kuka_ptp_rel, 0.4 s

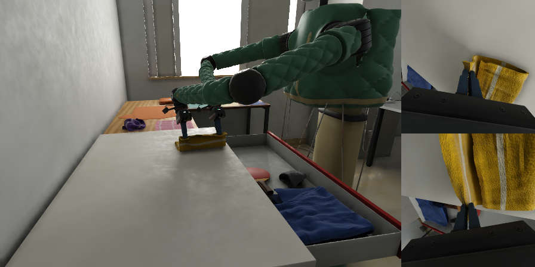R joints 77 36 -104 118 76 -49 75, 580 43 899, -6 47 -88, 12 -87 -47, 5. L joints 73 23 -94 92 68 -108 78, 756 64 899, -7 47 -88, 12 -87 -47, 4. Torso joints 782. Base. Camera 841 1187 1285, -14 -94 -32, -99 15 -2

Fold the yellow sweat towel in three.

R: PTP_REL {A1 -3.30, A2 6.15, A3 1.90, A4 -0.39, A5 7.95, A6 7.82, A7 -12.92}
R: GRIP(7.1)
L: PTP_REL {A1 5.59, A2 -7.65, A3 -9.99, A4 -6.71, A5 6.16, A6 -1.92, A7 2.15}
L: GRIP(0.8)
SET_torso({t1 -1.0})
